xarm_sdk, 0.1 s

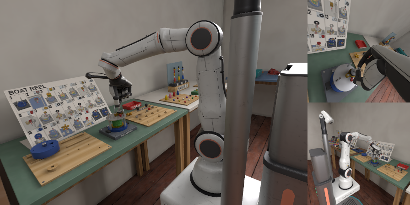R 604 13 137, 4 -3 -100, 65 -76 5, 1, tips 24 50 154, 26 81 157, 9 64 89, -14 61 79, -31 59 73. Base. Camera -160 533 426, 66 -69 -30, -74 -67 -8
arm.set_servo_cartesian([604.1, 13.0, 136.5, 177.0, -0.4, 40.8])
arm.set_gripper_position(7)
arm.move_thumb(24.4, 50.0, 154.2)
arm.move_index(26.0, 81.2, 156.8)
arm.move_middle(9.4, 63.6, 88.8)
arm.move_ring(-14.1, 61.0, 79.3)
arm.move_little(-31.1, 59.1, 72.5)
base.move(0.0, 0.0, 0.0)

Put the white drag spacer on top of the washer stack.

arm.set_servo_cartesian([603.9, 13.2, 130.7, 177.0, -0.4, 40.8])
arm.set_gripper_position(0)
arm.move_thumb(24.8, 55.7, 152.1)
arm.move_index(26.9, 75.4, 154.4)
arm.move_ring(-14.3, 61.5, 78.9)
arm.move_little(-30.6, 59.1, 72.6)
base.move(-0.1, 0.1, 0.0)
